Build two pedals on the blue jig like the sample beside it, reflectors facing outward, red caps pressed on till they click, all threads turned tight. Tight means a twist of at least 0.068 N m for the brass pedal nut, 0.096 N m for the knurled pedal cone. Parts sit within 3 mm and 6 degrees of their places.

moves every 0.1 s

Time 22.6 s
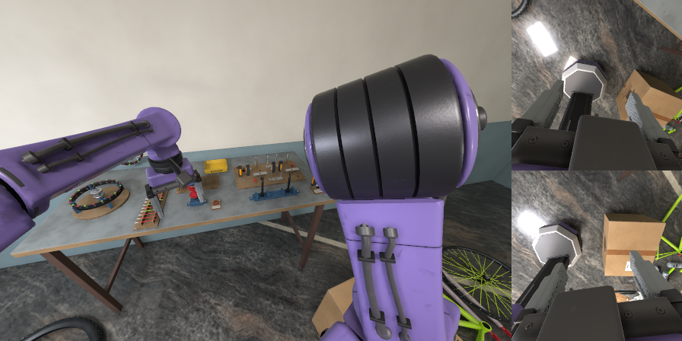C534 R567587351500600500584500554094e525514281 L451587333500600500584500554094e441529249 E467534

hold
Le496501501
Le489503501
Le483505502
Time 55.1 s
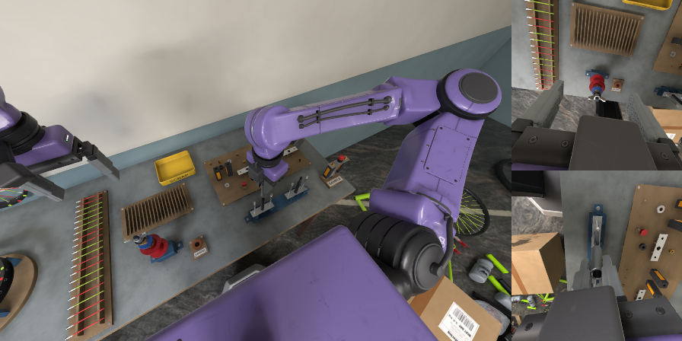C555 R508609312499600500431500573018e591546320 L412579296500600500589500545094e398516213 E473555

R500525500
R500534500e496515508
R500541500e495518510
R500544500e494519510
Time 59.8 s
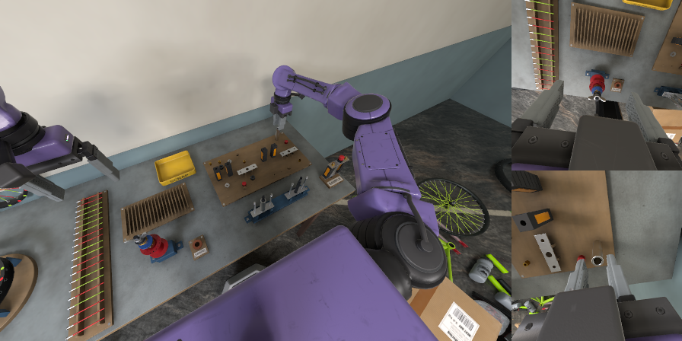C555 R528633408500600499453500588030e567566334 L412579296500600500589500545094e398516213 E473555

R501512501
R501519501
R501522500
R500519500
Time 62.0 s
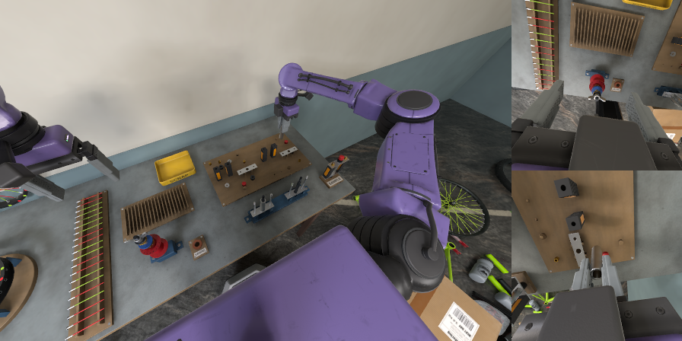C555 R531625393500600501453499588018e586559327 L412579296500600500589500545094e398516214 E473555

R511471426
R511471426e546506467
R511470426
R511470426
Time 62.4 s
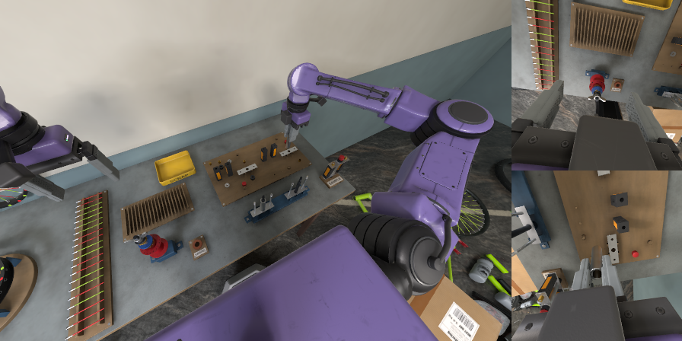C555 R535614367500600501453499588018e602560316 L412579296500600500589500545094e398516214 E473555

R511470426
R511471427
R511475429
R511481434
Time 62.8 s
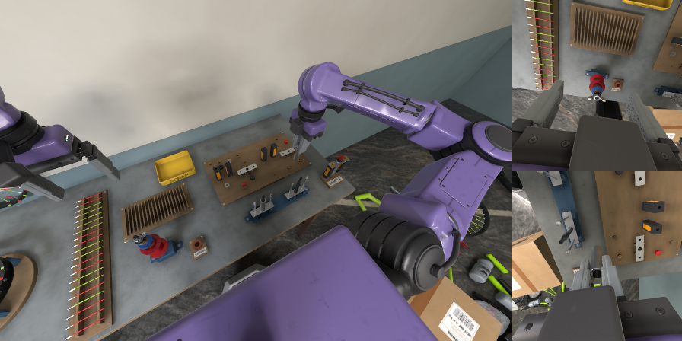C555 R538604344499600501453499588018e612565307 L412579296500600500589500545094e398516214 E473555

R508495447
R506509463
R503515479
R501515490
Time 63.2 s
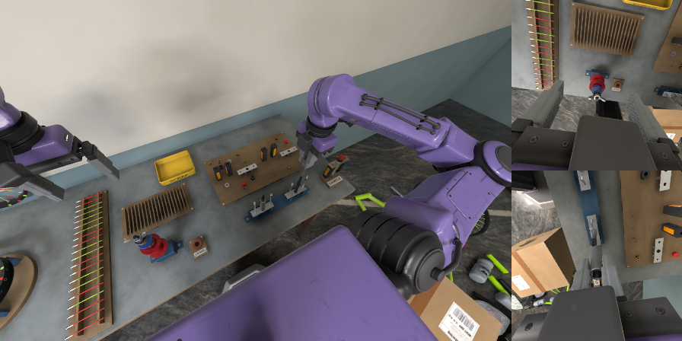C555 R540604331500600500453500588018e616571301 L412579296500600500589500545094e398516214 E473555

R500510497
R500505499
hold
hold
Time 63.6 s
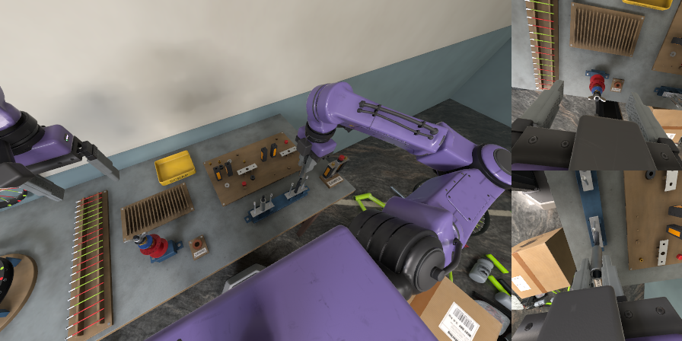C555 R540607329500600499453501588018e617572300 L412579296500600500589500545094e398516213 E473555

R501502500
R502504501
R502509501
R501515500
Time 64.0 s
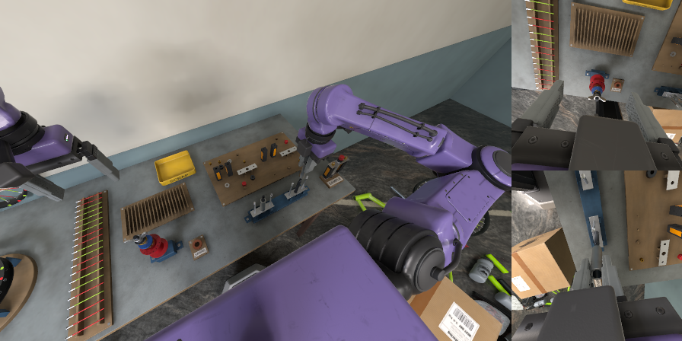C555 R541609329500600499453501588018e617573300 L412579296500600500589500545094e398516213 E473555

R500525500
R500534500
R500541499
R500544499
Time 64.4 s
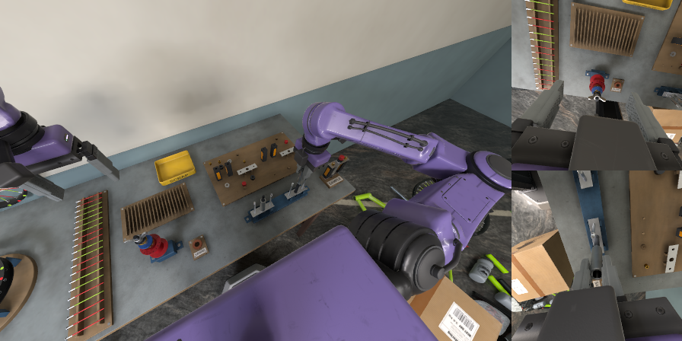C555 R541620329500600499453501588018e618576298 L412579296500600500589500545094e398516213 E473555

R500544499
R500542500
R500534500
R500525500
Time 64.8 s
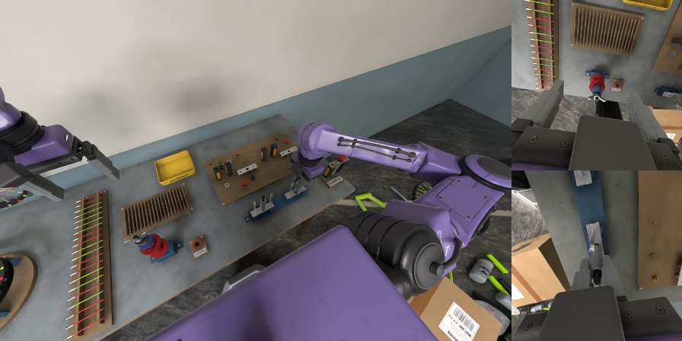C555 R541633329500600499453501588018e618578297 L412579296500600500589500545094e398516213 E473555

R500514500
R500507499
hold
hold
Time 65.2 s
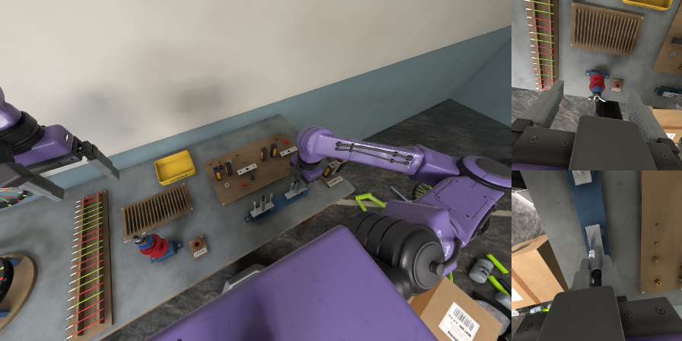C555 R541635329500600500453500588018e618578297 L412579296500600500589500545094e398516213 E473555

R500500500
hold
R500500500500500500514
hold
hold
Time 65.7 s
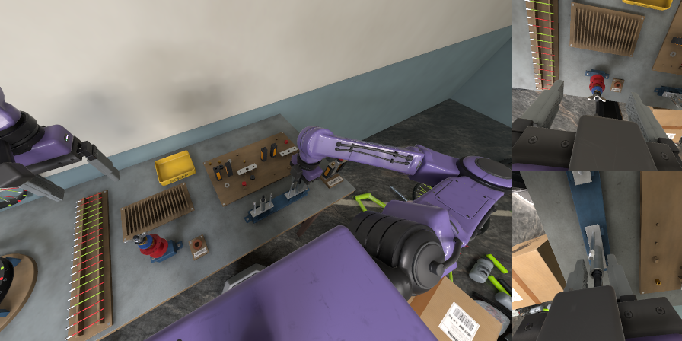C555 R541635329500600500453500588032e618578297 L412579296500600500589500545094e398516213 E473555

hold
R500498500
R500487500
R499474501
R498457503
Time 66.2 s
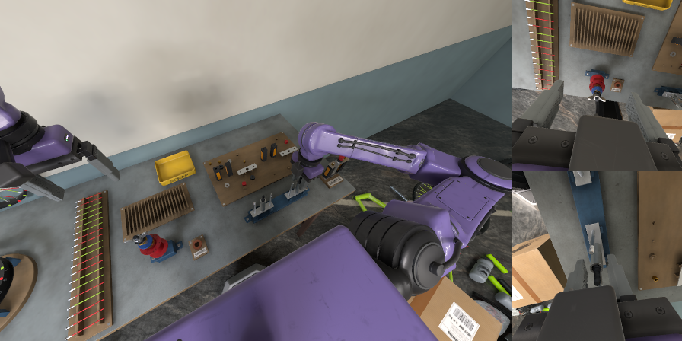C555 R541631330500600500453500588032e618578297 L412579296500600500589500545094e398516213 E473555

R495448508
R485454522
R475469537500500500500
R465490551
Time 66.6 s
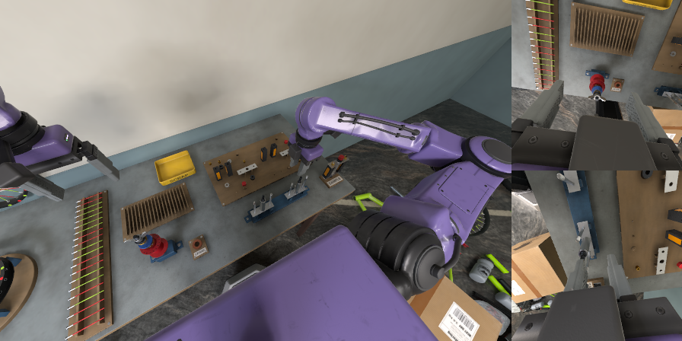C555 R536617337500600500453500588032e615570304 L412579296500600500589500545094e398516214 E473555

R459506560e454456547
R456516565e447465547
R454520566e442476545
R454522566501501501500e439484541
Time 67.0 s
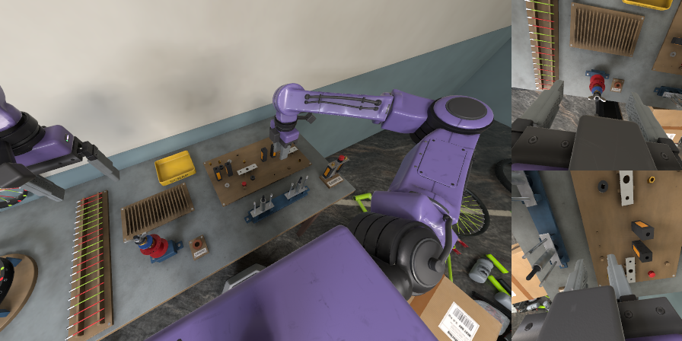C555 R523622357501600499453502588032e599557318 L412579296500600500589500545094e398516213 E473555

R456523563e440494536
R464524551
R474525537
R486523521
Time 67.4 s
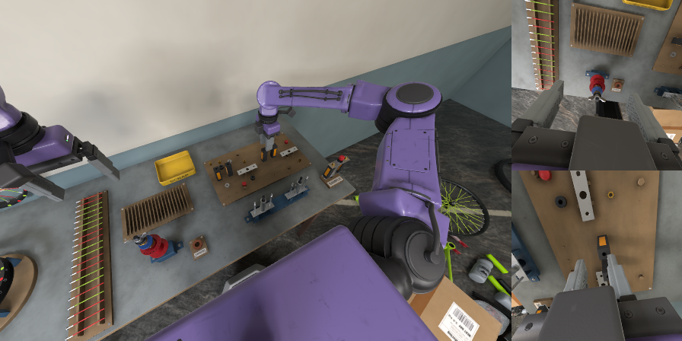C555 R512629372500600499454501589032e582556328 L412580296500600500589500545094e399516213 E473555

R494518510
hold
R500506501
hold
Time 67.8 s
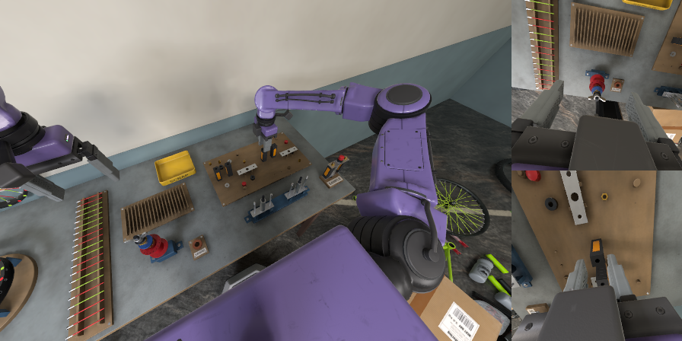C555 R511632374500600500454500589032e579557330 L412579296500600500589500545094e398516214 E473555

hold
hold
hold
R501506500500499500500
R501512501
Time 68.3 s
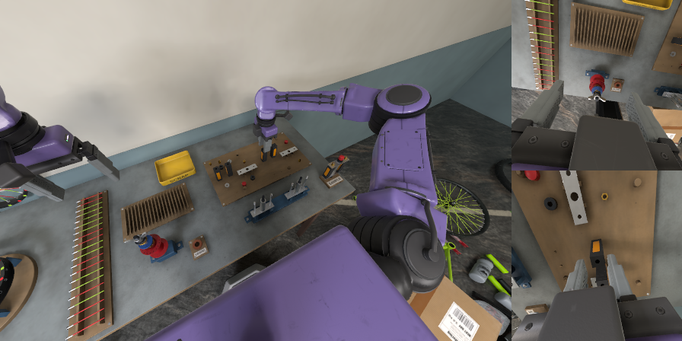C555 R511634374500600500453500588032e579558330 L412579296500600500589500545094e398516214 E473555

R501518501
R500521501
R500519500
R500515500
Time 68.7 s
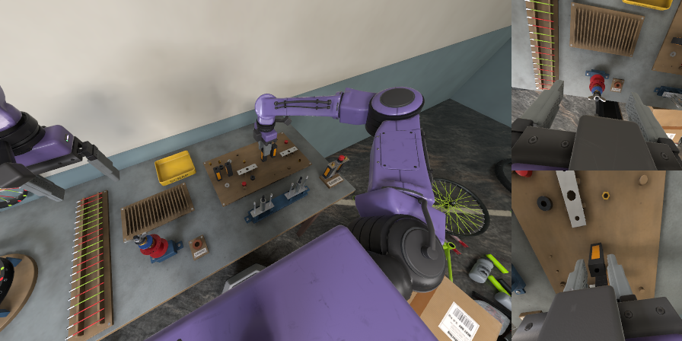C555 R511640374500600499453500588032e578560331 L412579296500600500589500545094e398516213 E473555

R500509500
hold
hold
hold
hold
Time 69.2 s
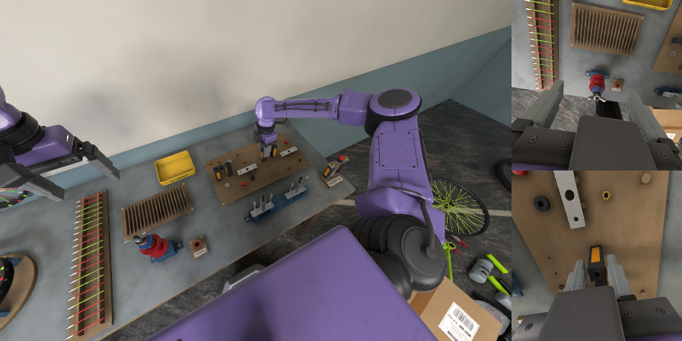C555 R511641374500600500453500588032e578560331 L412579296500600500589500545094e398516213 E473555

R500500500500500500480
hold
hold
hold
R500493500
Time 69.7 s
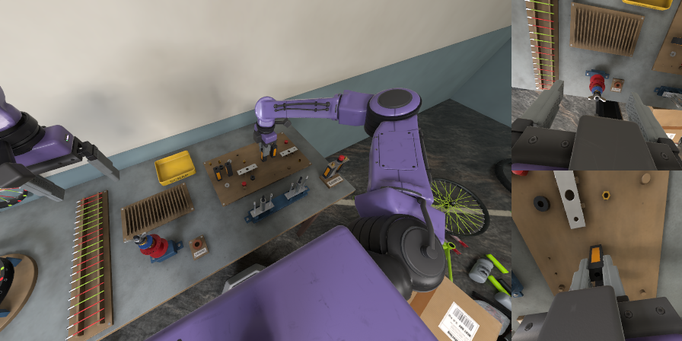C555 R511641374500600500453500588021e578560331 L412579296500600500589500545094e398516214 E473555

R500483499
R499470492e509491495
R497459478
R494455461
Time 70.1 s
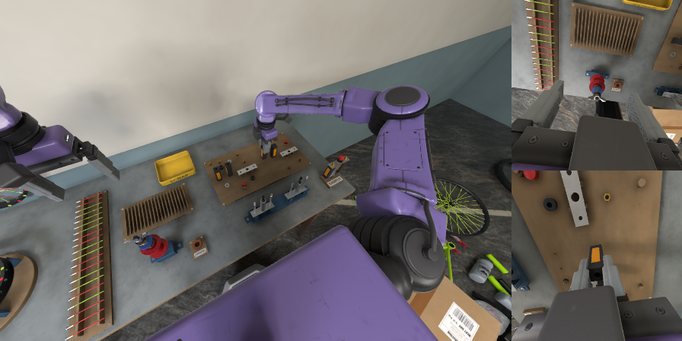C555 R511634372500600500453500588021e580558330 L412580296500600500589500545094e398516213 E473555

R492458445
R490463435
R490468429e514484488
R489470428
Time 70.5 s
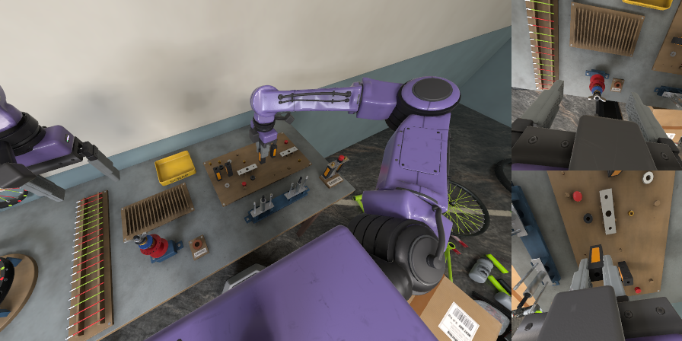C555 R507621354499600501453499588021e585552326 L412580296500600500589500545094e398516214 E473555

R490470427
R490470426
R490470426
R489473427e493476492
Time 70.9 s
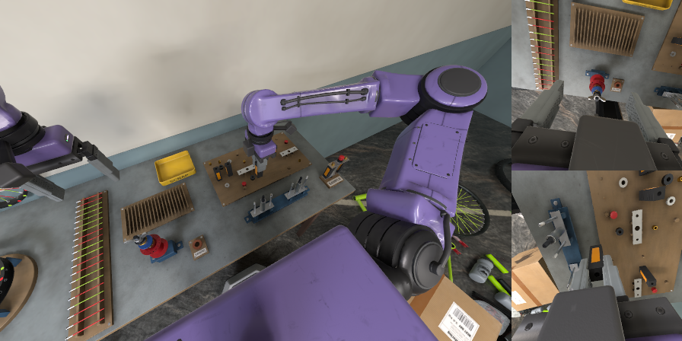C555 R504612331499600501453499588021e587545322 L412579296500600500589500545094e398516213 E473555

R490476430
R492487439
R494502455
R496513471
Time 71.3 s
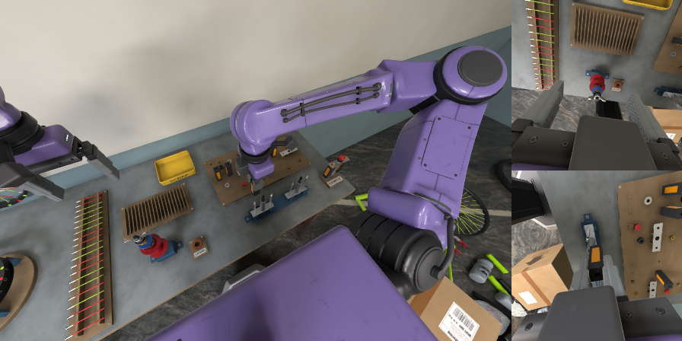C555 R501606311500600500453500588021e583538320 L412579296500600500589500545094e398516214 E473555

R498516485
R499513493
hold
hold
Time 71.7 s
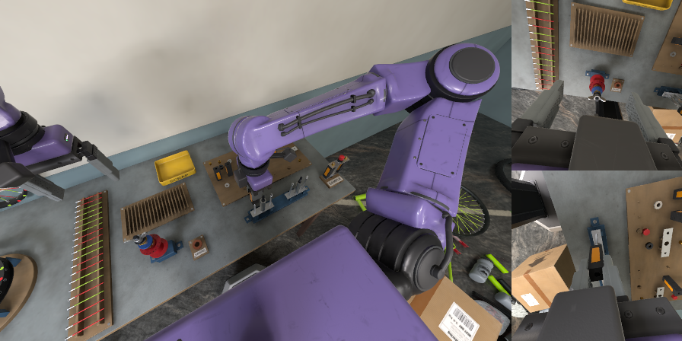C555 R500611307500600500453500588021e581538321 L412579296500600500589500545094e398516213 E473555

hold
hold
hold
R500502501
R500503501
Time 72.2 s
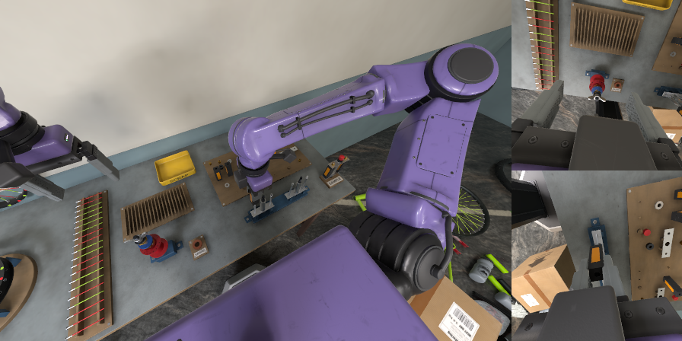C555 R500611307500600500453500588021e581538321 L412579296500600500589500545094e398516213 E473555

R500506501
R500507501
R500506500
R500504500
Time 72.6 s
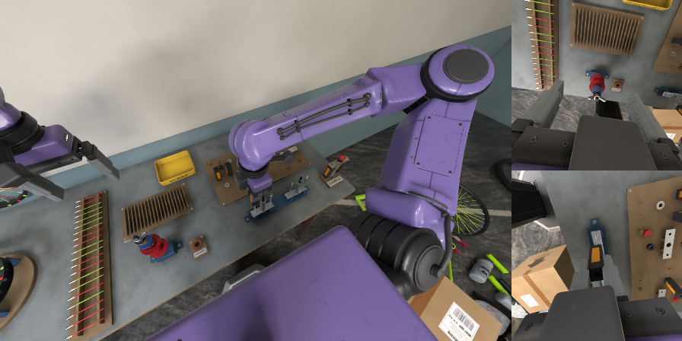C555 R500613308500600500453500588021e581538322 L412579296500600500589500545094e398516213 E473555

hold
hold
hold
R500510500
R500520500e496510508
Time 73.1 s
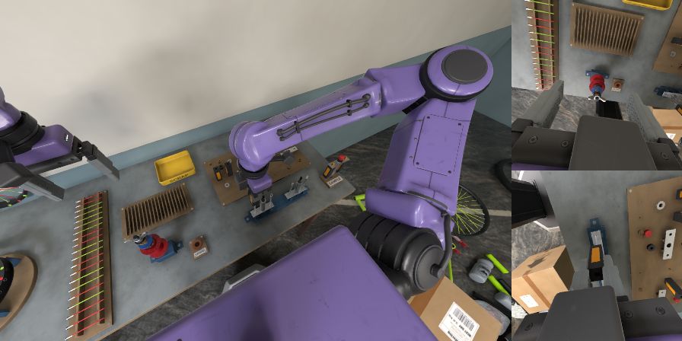C555 R500614308500600500453500588021e581539322 L412579296500600500589500545094e398516213 E473555

R500532499e493515511
R500538499e491517512
R500542499e489517512
R500541499e490518512
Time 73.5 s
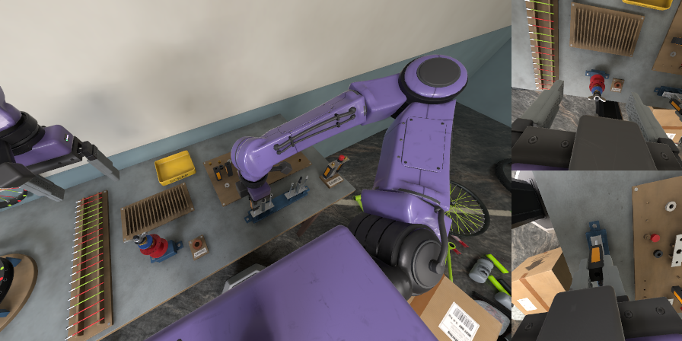C555 R500625308500600500453500588021e578544326 L412579296500600500589500545094e398516213 E473555

R500533499
R500524500
R500514500
hold
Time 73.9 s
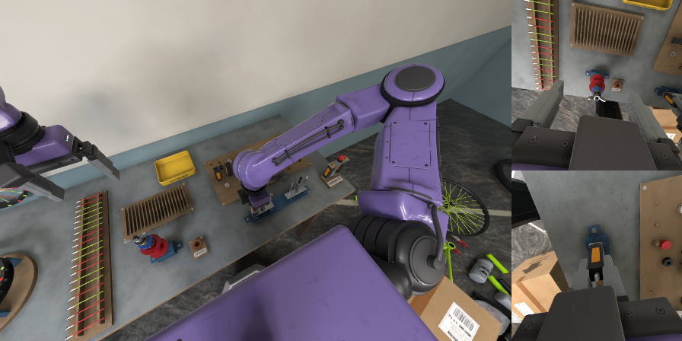C555 R500634308500600500453500588021e575548328 L412579296500600500589500545094e398516213 E473555

hold
hold
hold
R500500500500500500511
hold
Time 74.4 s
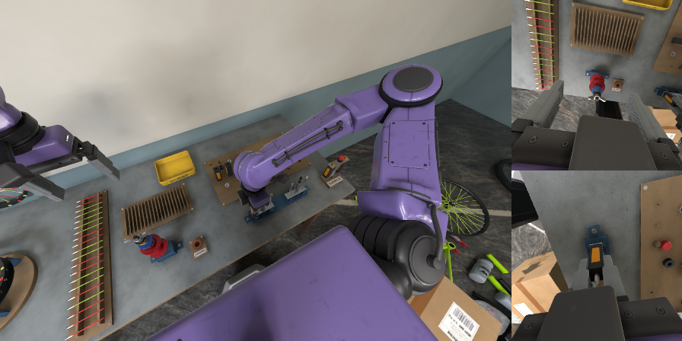C555 R500635308500600500453500588028e575548329 L412579296500600500589500545094e398516213 E473555

hold
hold
R500493500
R500483500
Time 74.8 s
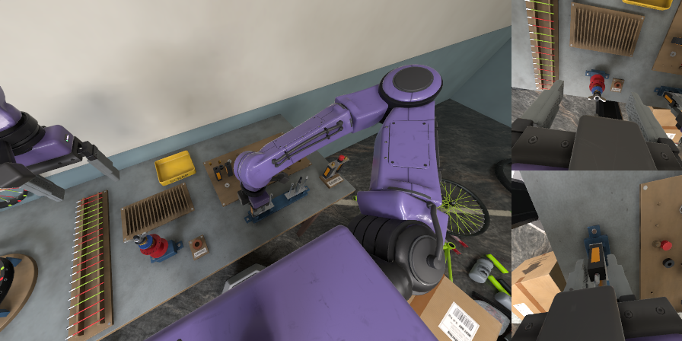C555 R500635308500600500453500588032e575548329 L412579296500600500589500545094e398516213 E473555

R499470502
R496460507
R489462519e503487493
R479474536e492494500
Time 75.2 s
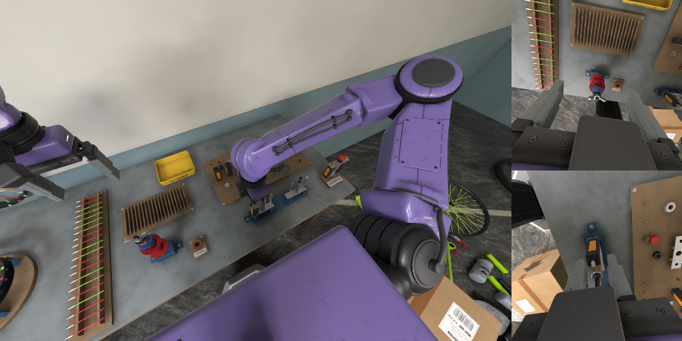C555 R499624310500600500453500588032e577543326 L412579296500600500589500545094e398516214 E473555

R470490550e480502508
R464502561e470507512
R461509565500501500500e465511514
R461511567e462514513
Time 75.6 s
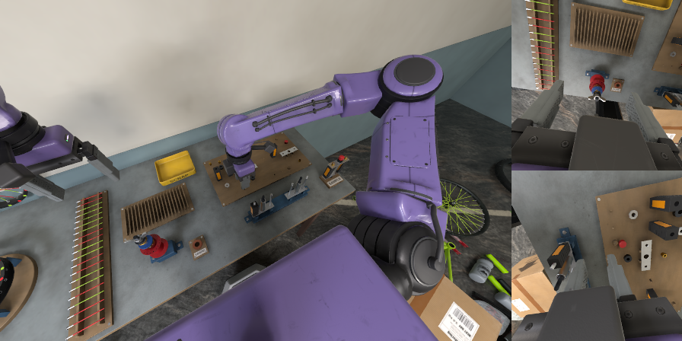C555 R489623327500600499453501588032e570544329 L412580296500600500589500545094e398516213 E473555

R461512566e460516512
R462512565e458519511
R467515556
R476519542
